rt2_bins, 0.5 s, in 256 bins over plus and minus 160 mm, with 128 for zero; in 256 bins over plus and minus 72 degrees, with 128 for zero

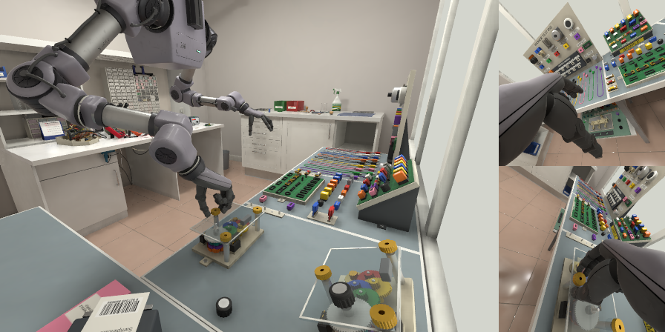R 285 -358 85, 0 -2 -100, 63 77 -1, 29, tips 15 25 124, 22 68 125, 5 69 125, -11 40 66, -27 38 59. L 289 319 189, 24 0 -97, -97 0 -24, 96, tips 15 12 123, 26 -105 124, 5 -106 125, -16 -106 122, -40 -102 103. Base. Camera 503 -867 391, -22 92 -31, 97 22 -1

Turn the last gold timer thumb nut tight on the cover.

0 128 126 128 129 128 227 205 128 133 128 128 125 128 128 125 128 128 128 128 128 128 128 128 128 128 128 128 128 0 128 128 128 128 128 128 128 128 128 128 128 128 128 128 128 128 128 128
